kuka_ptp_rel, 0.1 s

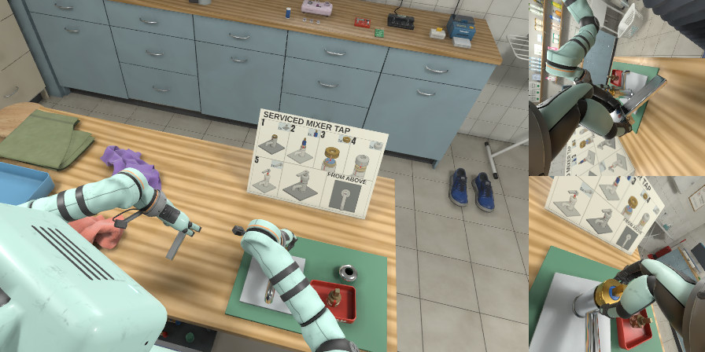R joints 32 26 -36 106 49 -128 120, 474 -171 137, 0 2 -100, 84 -54 -1, 42, tips 12 11 104, 17 66 106, 2 66 105. L joints 44 46 -44 112 94 -71 -33, 432 68 211, 41 -10 -91, 24 97 0, 21, tips 13 -20 105, 18 -53 106, 3 -54 105. Torso joints 355. Base. Camera -51 -203 1001, 67 11 -74, 23 -97 6

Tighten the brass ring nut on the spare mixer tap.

R: PTP_REL {A1 -0.23, A2 -7.50, A3 5.49, A4 -4.40, A5 -3.24, A6 -8.34, A7 8.37}
R: GRIP(26.7)
R: SET_thumb({thumb_x -0.1, thumb_y -2.3, thumb_z 0.6})
R: SET_index({index_x -0.2, index_y 1.3, index_z -0.2})
R: SET_middle({middle_x -0.3, middle_y 1.5, middle_z -0.6})
L: GRIP(5.5)
